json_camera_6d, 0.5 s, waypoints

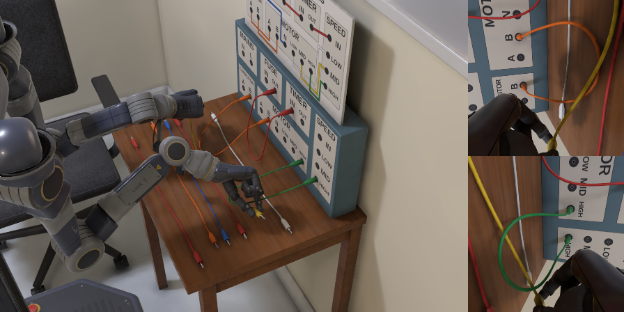R 50 124 1409, 48 88 -2, 81 -43 41, 1, tips 15 35 125, 16 58 127, 6 44 64, -10 42 58, -21 41 52. L -124 -125 1681, -6 -5 100, -99 10 -6, 1, tips 15 -35 124, 16 -58 126, 7 -44 65, -10 -42 57, -21 -41 52. Base. Camera 1120, -3 -73 -69
{"right": {"position": [0.050, 0.124, 1.409], "rotation": [-0.349, 0.209, 0.914, 0.807, -0.428, 0.406], "gripper": 0.001, "thumb": [0.015, 0.035, 0.125], "index": [0.016, 0.058, 0.127], "middle": [0.006, 0.044, 0.064], "ring": [-0.010, 0.042, 0.058], "little": [-0.021, 0.041, 0.052]}, "left": {"position": [-0.124, -0.125, 1.681], "rotation": [0.097, 0.993, 0.060, -0.993, 0.101, -0.057], "gripper": 0.001, "thumb": [0.015, -0.035, 0.124], "index": [0.016, -0.058, 0.126], "middle": [0.007, -0.044, 0.065], "ring": [-0.010, -0.042, 0.057], "little": [-0.021, -0.041, 0.052]}, "base": [0.000, 0.000, 0.000]}

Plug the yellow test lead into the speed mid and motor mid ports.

{"right": {"position": [0.037, 0.121, 1.409], "rotation": [-0.404, 0.221, 0.888, 0.737, -0.496, 0.459], "gripper": 0.000, "thumb": [0.016, 0.047, 0.122], "index": [0.018, 0.045, 0.122], "middle": [0.006, 0.045, 0.064], "ring": [-0.011, 0.043, 0.058], "little": [-0.021, 0.042, 0.052]}, "left": {"position": [-0.129, -0.119, 1.672], "rotation": [0.052, 0.998, 0.032, -0.998, 0.051, 0.038], "gripper": 0.000, "thumb": [0.017, -0.044, 0.122], "index": [0.018, -0.048, 0.123], "middle": [0.007, -0.045, 0.064], "ring": [-0.010, -0.042, 0.057], "little": [-0.021, -0.041, 0.052]}, "base": [0.000, 0.001, 0.000]}
